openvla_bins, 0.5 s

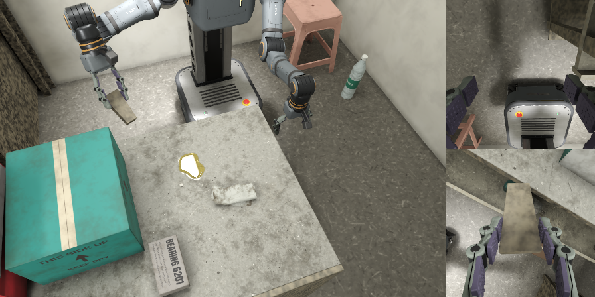R -317 -147 957, 22 83 52, -69 50 -52, 47. L 255 -77 1236, 0 54 84, -95 27 -18, 106. Camera 1590, 1 -55 -84

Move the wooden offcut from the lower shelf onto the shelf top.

219 114 132 87 107 104 90 128 128 128 128 128 128 255
